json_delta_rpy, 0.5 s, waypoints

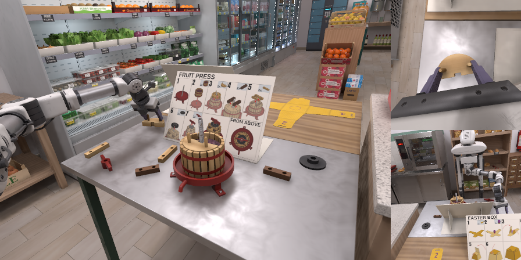R 891 277 62, 48 16 -86, 32 -95 0, 69. Camera 241 -484 449, 71 56 -43, 59 -80 -7

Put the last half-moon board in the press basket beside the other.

{"arm": {"position": {"x": -88.7, "y": -93.3, "z": 93.2}, "rotation": {"roll": 0.2, "pitch": -0.3, "yaw": -5.2}, "grip": 0.51}}
